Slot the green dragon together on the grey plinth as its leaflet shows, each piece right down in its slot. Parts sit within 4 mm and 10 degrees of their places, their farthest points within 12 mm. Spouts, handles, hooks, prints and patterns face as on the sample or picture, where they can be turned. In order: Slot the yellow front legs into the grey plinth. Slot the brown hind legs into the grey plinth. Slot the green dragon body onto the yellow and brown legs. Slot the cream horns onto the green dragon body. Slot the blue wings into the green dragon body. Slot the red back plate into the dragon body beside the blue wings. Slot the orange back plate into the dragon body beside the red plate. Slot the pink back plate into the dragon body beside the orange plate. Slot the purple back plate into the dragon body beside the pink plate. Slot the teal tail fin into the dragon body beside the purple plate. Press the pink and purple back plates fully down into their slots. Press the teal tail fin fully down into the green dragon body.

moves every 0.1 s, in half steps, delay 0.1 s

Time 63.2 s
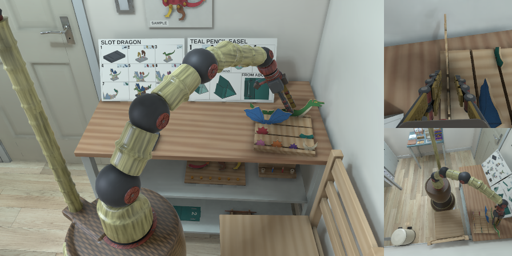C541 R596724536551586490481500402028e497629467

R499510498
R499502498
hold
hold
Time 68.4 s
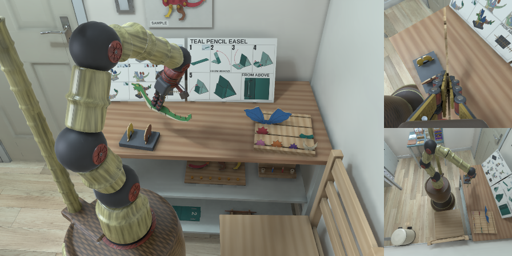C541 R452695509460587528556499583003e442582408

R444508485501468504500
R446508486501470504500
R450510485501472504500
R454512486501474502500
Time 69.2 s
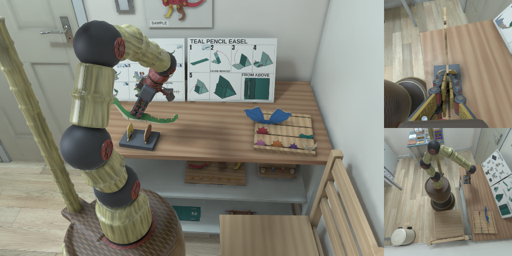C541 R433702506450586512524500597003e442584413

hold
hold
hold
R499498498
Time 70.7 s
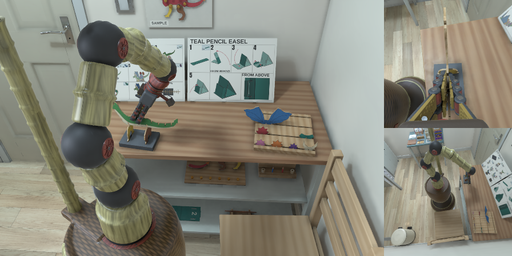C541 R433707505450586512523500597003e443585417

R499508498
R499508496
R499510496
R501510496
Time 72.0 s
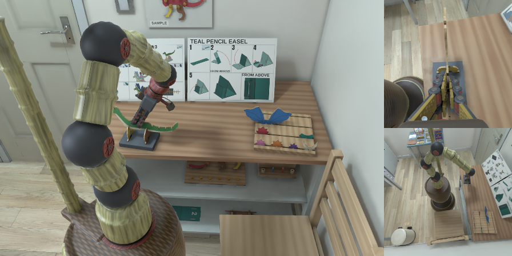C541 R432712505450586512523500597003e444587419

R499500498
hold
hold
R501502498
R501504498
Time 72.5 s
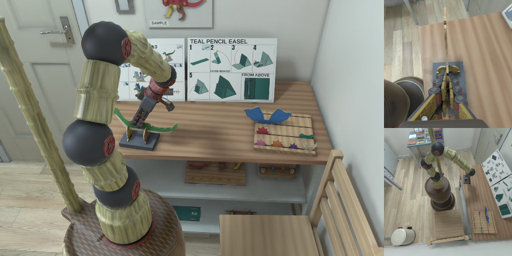C541 R432713505450586511523501597003e444587420

R501508498
R499510498502500499500
R499510498
R499506498502500499500
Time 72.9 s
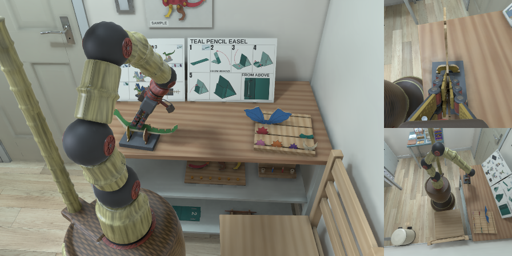C541 R432715505450586512523500597003e444588421

R501506498
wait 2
R501502498
R501500498500500500510
R501498498500500500504
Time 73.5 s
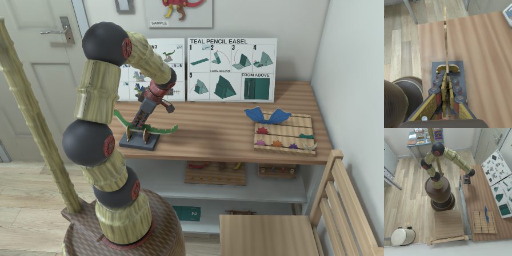C541 R432715505450586512523500597003e444588421

hold
hold
R501498496
hold
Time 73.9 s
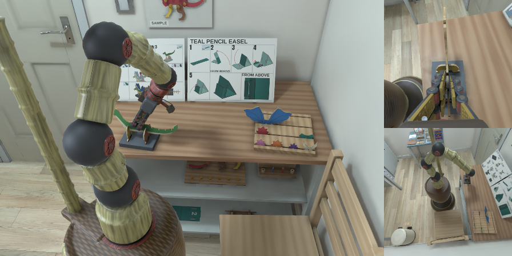C541 R432715505450586512523500597010e444588421

hold
hold
R499486498
R501472498
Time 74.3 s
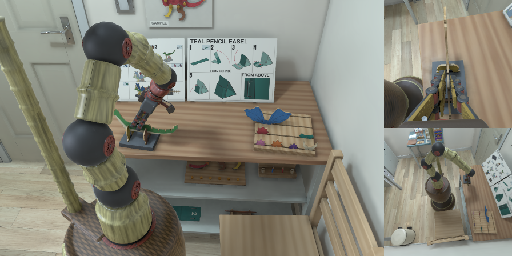C541 R432715505450586512523500597010e444588421

R503454497502502499500
R510440497502506499500
R530438496500516500500
R550448492500526500518
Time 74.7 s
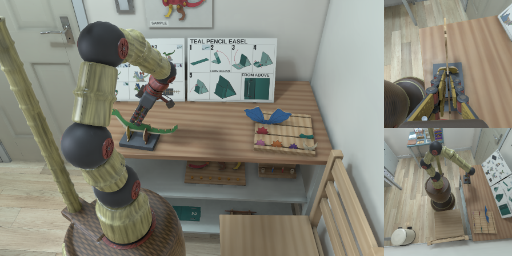C541 R434705505450586514526499596010e442584413

R564462490499532498500
R570472490498536499500
R573480492497538497500
R572486490496538495500
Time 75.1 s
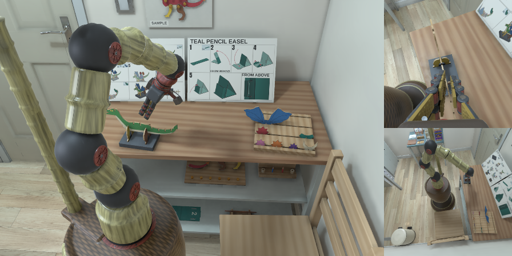C541 R448698503456586525549500587013e441582405

R569490488496538495500
R571492488496538495500
R572494490496538493500
R572496490494538493500
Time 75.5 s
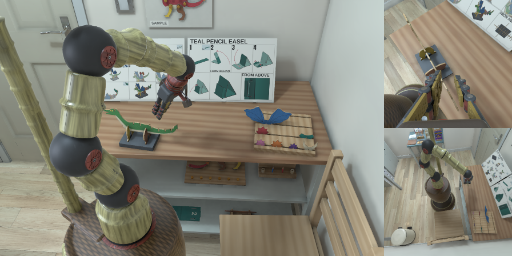C541 R463696501467588534571500570028e440581401

R572498490494538493500
R573500487492538494500
R571500488493540496500
R572500490495540495500
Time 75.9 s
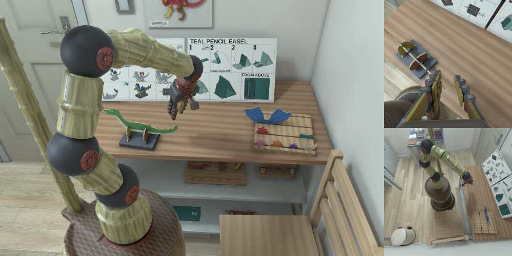C541 R478696499480591537588500548028e440581401

R572500490495538495500
R573500487493538496500
R573502487493538498500
R574504489495538497500
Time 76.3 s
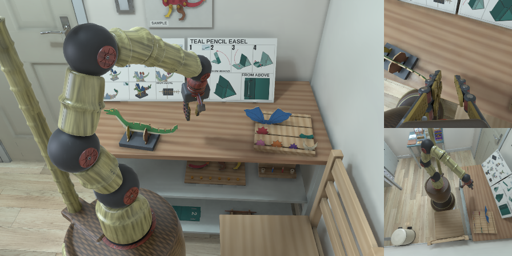C541 R492697498491592537597500524028e441580402

R572504490495540497500
R571504488496540499500
R573504487498538499500
R573506487498538499500
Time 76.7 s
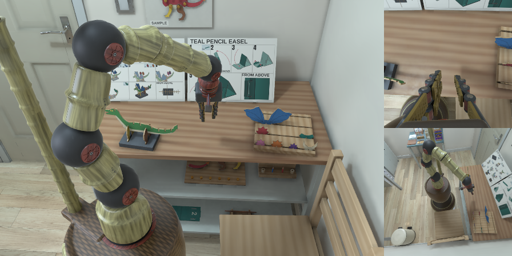C541 R507698496501594535600500496028e445580405

R571506488499540498500
R574504489499540498500
R574504489499538498500
R572504490501538498500
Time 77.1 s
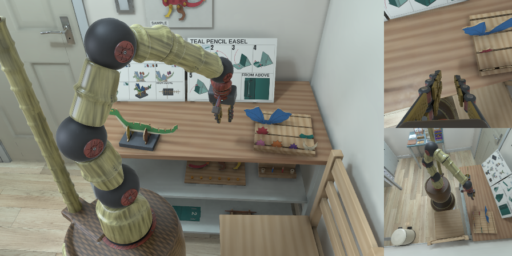C541 R525700493512594532593500464028e452581410

R571506488503538497500
R571506488503540497500
R571506488503540497500
R571504488503538495500
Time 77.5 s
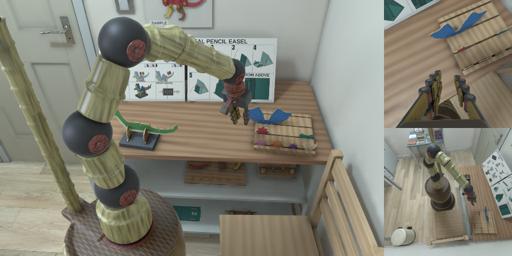C541 R539701491520593529582500442028e457582413

R569504488505538495500
R570504490505538495500
R571504488504538493500
R571504488502538493500
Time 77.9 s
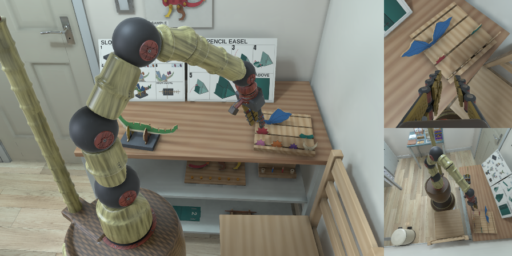C541 R554703489530592525562501422028e463584417

R570504490502538493500
R570504490502538493500
R569506488502538493500
R567506487500538494500
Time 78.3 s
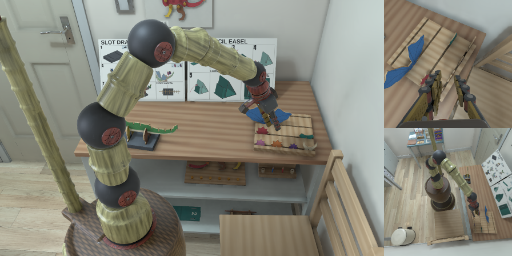C541 R572705487541590515535500406028e472589422

R565506488500536494500
R562506491501534496500
R558506492501532496500
R555508490499532496500
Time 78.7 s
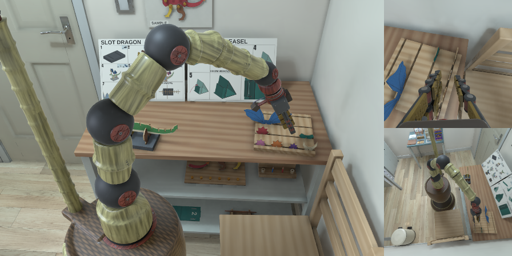C541 R584706484545589506512500401028e479593426

R551510490499530496500
R548512493499526498500
R540514493499522498500
R533518493501518498500
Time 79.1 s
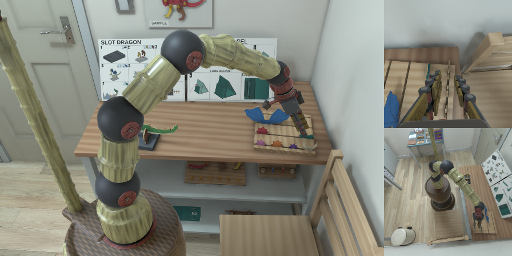C541 R596709483546588495490500400028e487599432

R519516494501512498500
R506512498
R498506501
hold
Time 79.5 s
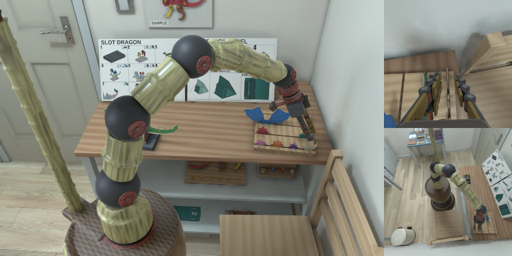C541 R601713482546588491481501402028e492604434

hold
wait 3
R496494501
R494494502
hold
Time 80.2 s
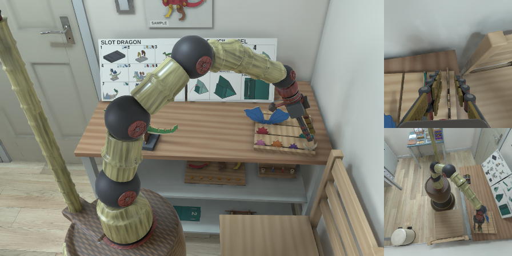C541 R601713482547588492481501402028e492604434

hold
hold
R499506498
R499516498
R499534498
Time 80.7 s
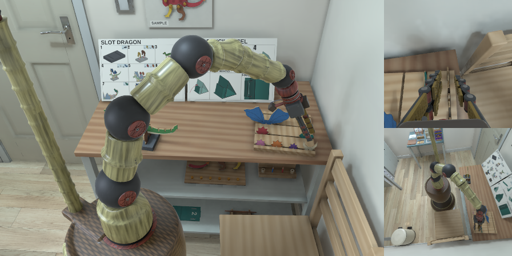C541 R601714482547588492481501402028e492604435

R500542500
R498542501500500500500
R498532499500500500472
R496520499
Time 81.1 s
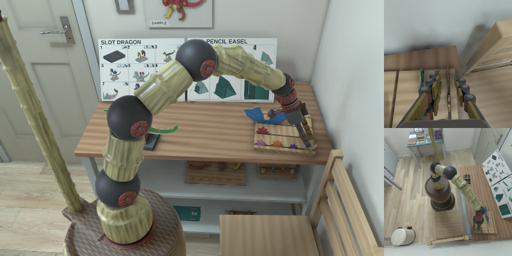C541 R601724482546588491481500402028e495608437

R498510499
R498502501
R498500499
hold
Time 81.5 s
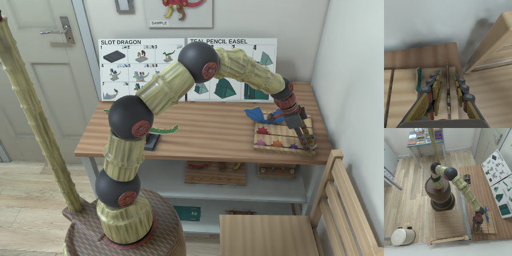C541 R601727482546588491481500402024e496609437

hold
hold
hold
hold
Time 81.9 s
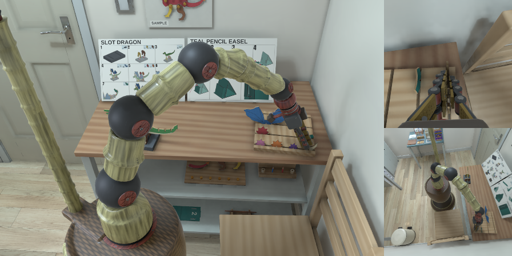C541 R601727482546588491481500402003e496609437

hold
R498486499
R498472499
R492458500
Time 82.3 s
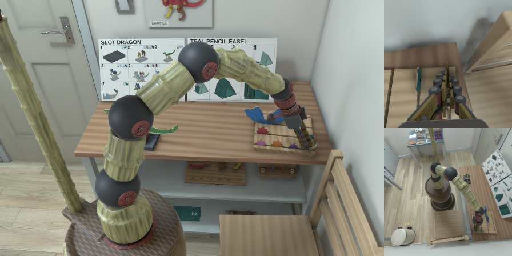C541 R601725482546588491481500402003e495608436

R482448503500496500500
R458440506500490500500
R433436507499486502500
R411440509499482502500
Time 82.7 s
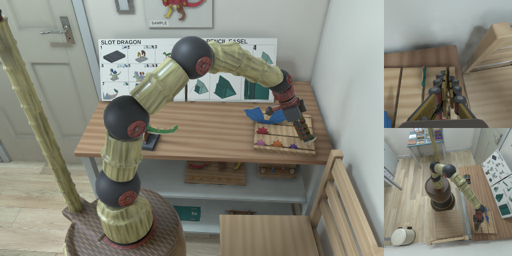C541 R597716483547588493485501401002e490603434

R401448512499478504500
R398458513500476506500
R396464515500476508500
R394470514499476511500
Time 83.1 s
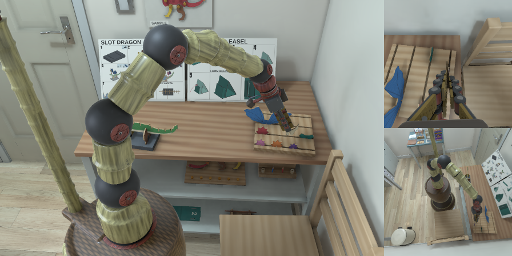C541 R577705485546589500500500400002e475592427

R391472512499476511500
R391474512499476511500
R391476512499474511500
R392476514497474511500
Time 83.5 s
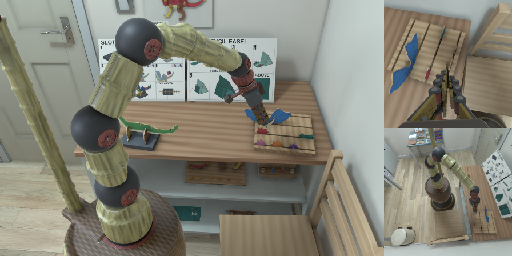C541 R555700488540591507517500401002e461585419

R392478514497474511500
R391480512498476509500
R391480512498476509500
R389480513498474507500
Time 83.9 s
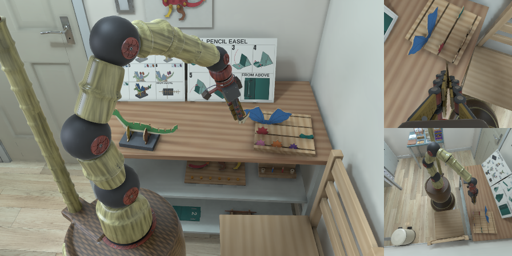C541 R532695491533594512535500406002e450581411

R389482513498474507500
R391484512499474504500
R391484512501474504500
R391484512501474502500
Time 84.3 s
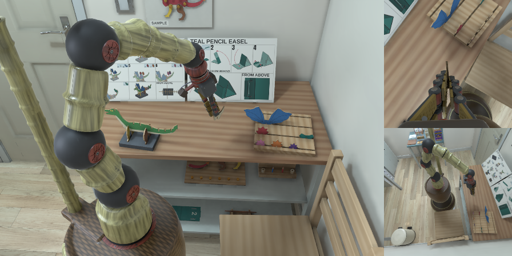C541 R508692494528595516552499414002e441579403

R391484512500474500500
R391484512502474499500
R391482512504474499500
R391482512506474498500
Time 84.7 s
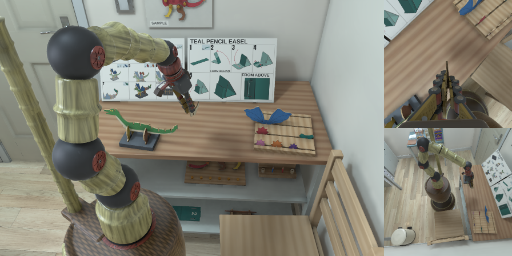C541 R485689497526594522567499425002e435579393

R392482514506474498500
R392484514508474498500
R392484514508474498500
R391486512508474498500
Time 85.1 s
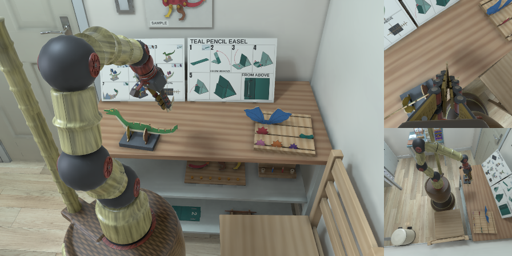C541 R462686500525592530579499439002e435579384

R393484512506474498500
R398484513506476498500
R402486514506476500500
R408490512506478500500
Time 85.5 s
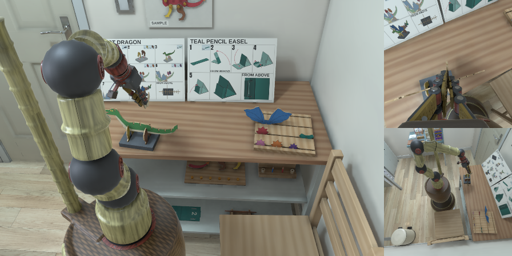C541 R440683502521590539589499454002e439580381

R411490509504478501500
R417494507502480501500
R423496507502482501500
R434502509502484501500
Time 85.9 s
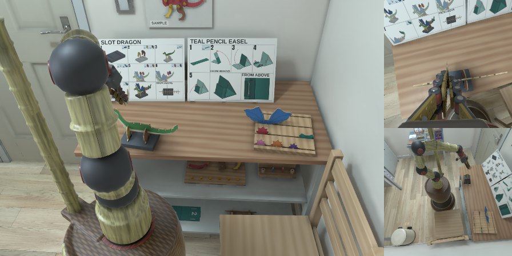C541 R421682505516588544595499468002e441580383

R446508507501486502500
R469514501
R487512499501496502500
R497506497
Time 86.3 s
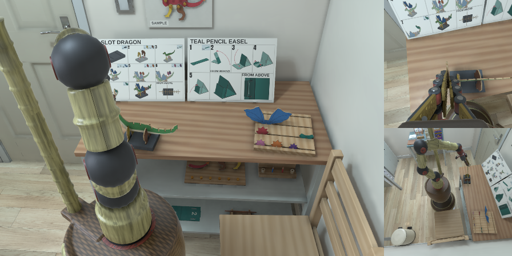C541 R410684506512588546597499476002e440579387

hold
hold
hold
hold
R501498498
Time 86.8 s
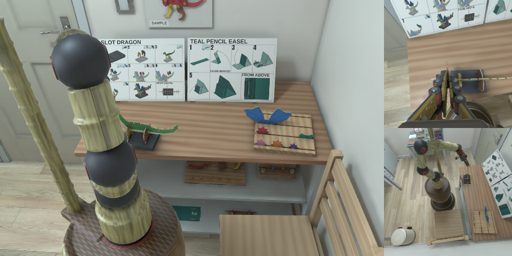C541 R409685506511588546597500477002e440580388

R503498497
hold
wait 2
R499504496
R497512497
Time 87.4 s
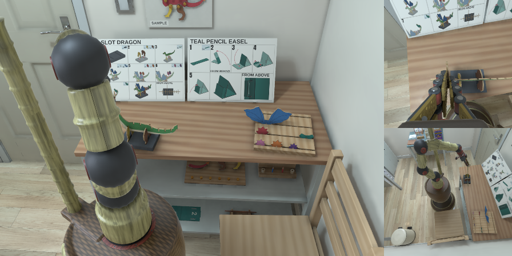C541 R410685506511588546597500477002e440580388

R497516497
R497514497
R499512496
R501510498
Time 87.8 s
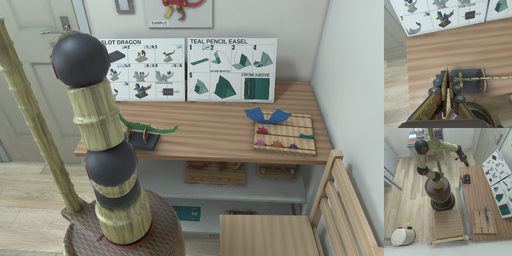C541 R409689506511588546597500477002e439580389

hold
hold
hold
R503506497498502501500
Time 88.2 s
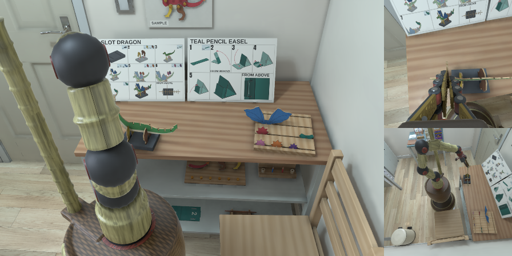C541 R409690506511588547597500477002e439580390

R503512497498504501500
R503514497
R501514496
hold
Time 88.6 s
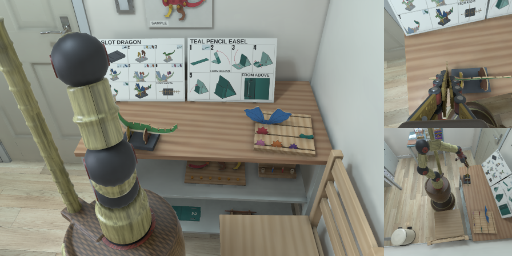C541 R409692506511588546597501476002e439580391

hold
hold
R503506497
R503512497499500498500
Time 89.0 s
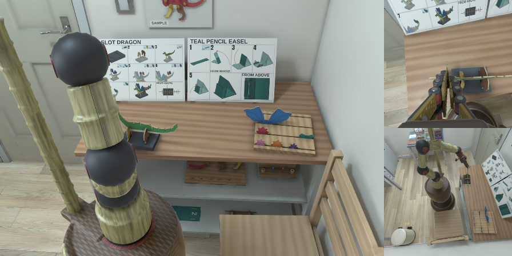C541 R409693506511588546597501476002e439580391

R503514495
R503514495
hold
hold
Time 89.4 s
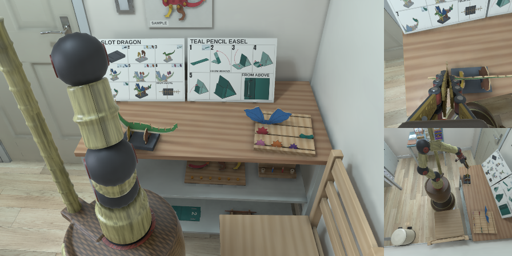C541 R409695506512588546597500476002e438581392

hold
R503500497
R503498497
R503496497501500502500
R503494497501500502510
R503494497501500502504
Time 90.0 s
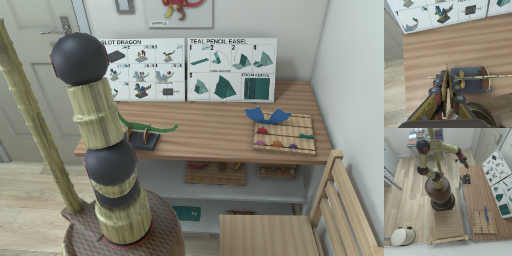C541 R409695506511588546597500476002e438581392

hold
hold
hold
hold
